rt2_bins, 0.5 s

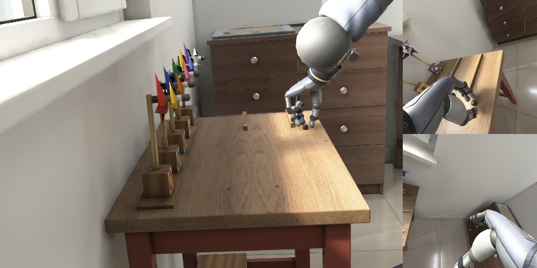R 545 -226 419, 0 0 -100, 100 0 0, 96, tips 15 -12 123, 21 106 124, 4 106 125, -13 107 122, -28 104 102. L 425 112 23, 0 0 -100, -99 16 0, 21, tips 15 -29 124, 24 -65 125, 6 -64 125, -10 -40 66, -21 -39 59. Base. Camera -214 1243 393, 64 -71 -29, -76 -65 -8

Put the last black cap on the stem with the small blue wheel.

0 128 128 128 128 128 128 0 128 128 128 128 128 128 128 128 128 128 128 128 128 128 128 128 128 122 128 128 128 213 129 124 128 128 131 128 129 131 128 128 128 128 128 128 128 128 128 128
